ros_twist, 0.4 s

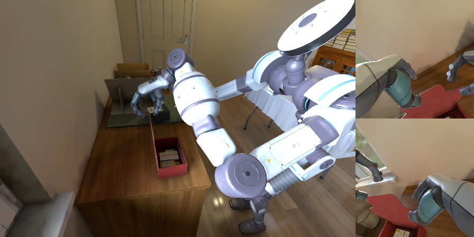R 782 -131 226, -10 81 -58, 99 9 -5, 36, tips 21 30 153, 30 86 155, 6 86 154. L 780 -2 328, 9 1 -100, -99 -9 -9, 52, tips 21 -22 153, 30 -94 154, 6 -94 154. Base. Camera 752 654 726, -13 -82 -56, -99 13 4

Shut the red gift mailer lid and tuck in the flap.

right_twist: {linear: {x: -0.010, y: 0.100, z: -0.078}, angular: {x: 0.00, y: 0.03, z: 0.00}}
right_gripper: {position: 0.036}
right_thumb: {thumb_x: 0.000, thumb_y: 0.000, thumb_z: 0.000}
right_index: {index_x: 0.000, index_y: 0.000, index_z: 0.000}
right_middle: {middle_x: 0.000, middle_y: 0.000, middle_z: 0.000}
left_twist: {linear: {x: 0.000, y: 0.000, z: 0.000}, angular: {x: 0.00, y: 0.00, z: 0.00}}
left_gripper: {position: 0.052}
left_thumb: {thumb_x: 0.000, thumb_y: 0.000, thumb_z: 0.000}
left_index: {index_x: 0.000, index_y: 0.000, index_z: 0.000}
left_middle: {middle_x: 0.000, middle_y: 0.000, middle_z: 0.000}
cmd_vel: {linear: {x: 0.000, y: 0.000}, angular: {z: 0.000}}
